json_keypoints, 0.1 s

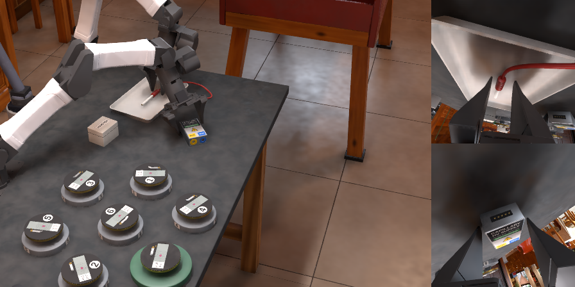R 501 37 24, 49 -26 -83, 75 60 26, 75. L 352 217 19, -20 -44 -87, 96 -27 -8, 35. Camera 906 -1489 1115, -17 79 -59, 98 22 1
{"right": {"points": [441.4, 68.2, 123.2, 465.0, 8.5, 11.3, 536.6, 65.8, 36.1]}, "left": {"points": [376.1, 269.9, 124.0, 378.5, 209.1, 16.9, 325.7, 224.1, 21.4]}}

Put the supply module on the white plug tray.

{"right": {"points": [441.3, 68.2, 123.1, 465.9, 9.1, 11.5, 535.7, 65.2, 35.8]}, "left": {"points": [375.2, 270.0, 123.9, 374.6, 210.2, 17.3, 330.2, 222.7, 20.5]}}
